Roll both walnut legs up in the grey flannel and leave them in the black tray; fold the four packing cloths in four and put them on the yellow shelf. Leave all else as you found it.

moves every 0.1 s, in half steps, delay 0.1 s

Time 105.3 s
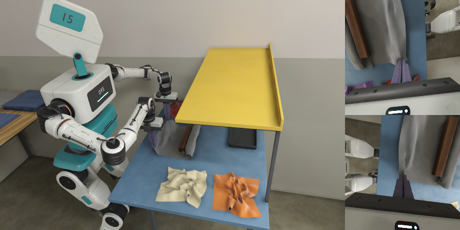C531 R461698505503599511596500473001e435641427 L478698566498600497403499526001e446648633

R533466491513500495500 L528466482492500501500e520480491
R533466491514500497500 L529466479490500501500e519484489
R535472490512500498500 L533472480491500503500
R537476489511500496500 L536476483490500501500
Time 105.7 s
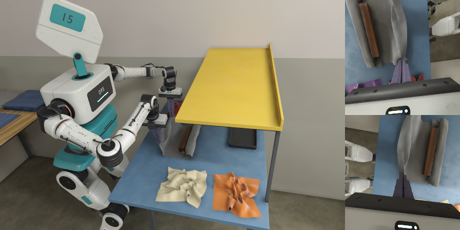C531 R468690503506597522596500473001e433639422 L484691562497600491403499526001e450645631

R540482488513500495500 L539482484486500503500
R542486487513500495500 L542486485482500504500
R544490487513500495500 L544490487482500504500
R547492488513500495500 L547490488482500504500
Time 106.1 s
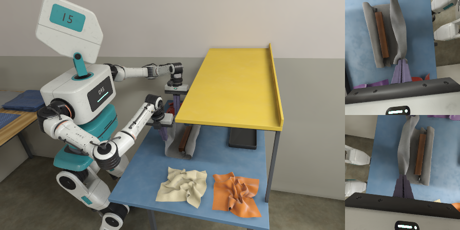C531 R477686501508595531596500474001e431639419 L492686559494598481404499526001e453645628

R547494488513500495500 L547492488482500504500
R544496487513502495500 L545496490482500504500
R542500487513502495500 L544500491480500503500
R542506487513500495500 L543506489480500503500
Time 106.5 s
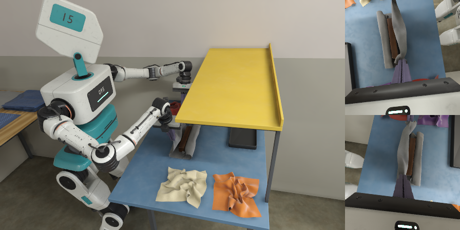C531 R487684498511591540596500473001e430641418 L503685556490594468404498527001e456646624

R542514487511500496500 L543512489482498504500
R540518488511500496500 L540516488482498504500
R537520491511500496500 L537520491482500504500
R533522491509500497500 L532522493484500503500
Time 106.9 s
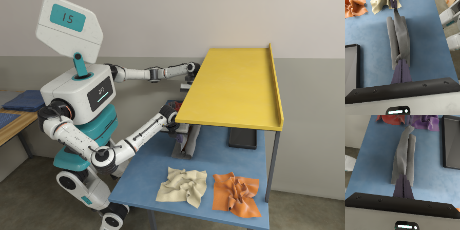C531 R496687495513587548596500474001e429644418 L512687554487588455404499527001e458648620

R525518493508500497500 L525518493488498502500
R516512497506500498500 L518512496494498500500
R508506497 L508506499497500499500
hold
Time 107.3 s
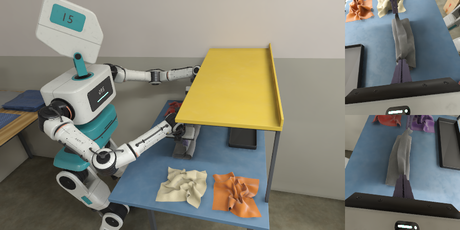C531 R502690494515583554597500474001e428647419 L517691553484583447404499527001e460650616

L500500500
L500500500
L502500499
R506502498 L508502499
R516502497 L518502496
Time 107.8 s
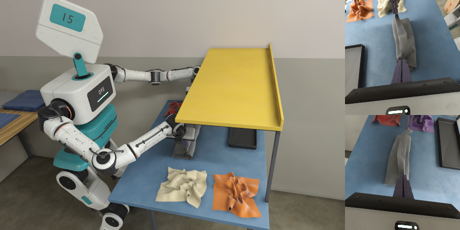C531 R502691494515583554596500474001e428647419 L518691553485583447404500527001e460650616

R525504493e513488512 L527504493
R532508489498502501500 L535506490
R536510487 L537510491502498499500
R535510490 L537512491
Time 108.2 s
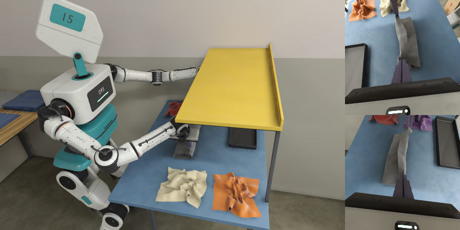C531 R506692492515583553596500474001e431645422 L522691552485583446404499527001e463649611

R533512491498500501500 L535512492503498497500
R531514491496500501500 L533512493505500496500
R529516492494500500500 L530516494506500498500
R527518493494500500500 L527518493506500498500
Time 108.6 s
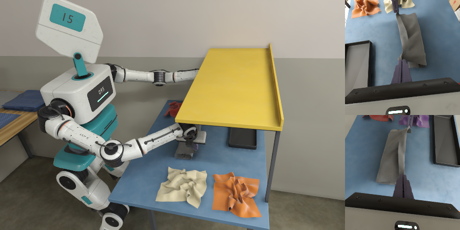C531 R514694490514584552596501473001e435644428 L531694549486584448404500526001e468646603

R521518493494502500500 L520520495508500497500
R513518495492502501500 L514518497508498497500
R509520497492500501500 L510520499508498497500
R506522500492500501500 L508520499508500497500
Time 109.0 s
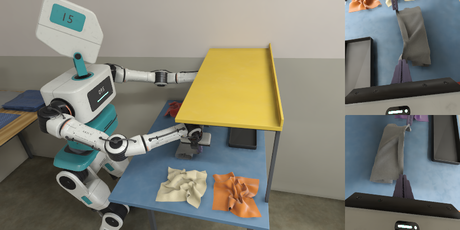C531 R518698489513587548596500473001e438642434 L535698548486587452404499526001e471644596

R504520499494500502500 L504522499506500498500
R502518499494500502500 L501518497505500496500
R502514499 L502514499
R503510501496500499500 L503510501504498499500
